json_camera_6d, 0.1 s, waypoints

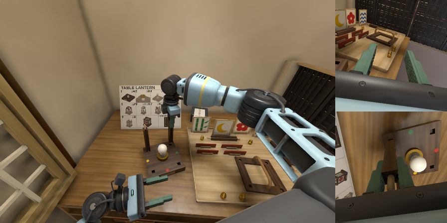R 16 61 632, 0 82 57, 31 54 -78, 21. L -4 255 416, 97 -13 19, 23 56 -80, 52. Base. Camera 1454, 0 -82 -57
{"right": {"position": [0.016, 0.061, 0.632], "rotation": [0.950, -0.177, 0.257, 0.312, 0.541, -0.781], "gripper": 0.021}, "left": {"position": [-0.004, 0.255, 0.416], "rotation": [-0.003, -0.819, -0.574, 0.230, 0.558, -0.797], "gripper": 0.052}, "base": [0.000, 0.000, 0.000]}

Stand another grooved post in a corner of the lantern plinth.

{"right": {"position": [0.016, 0.066, 0.635], "rotation": [0.948, -0.177, 0.263, 0.317, 0.538, -0.781], "gripper": 0.001}, "left": {"position": [-0.004, 0.254, 0.416], "rotation": [-0.003, -0.819, -0.574, 0.230, 0.558, -0.798], "gripper": 0.052}, "base": [0.000, 0.000, 0.000]}
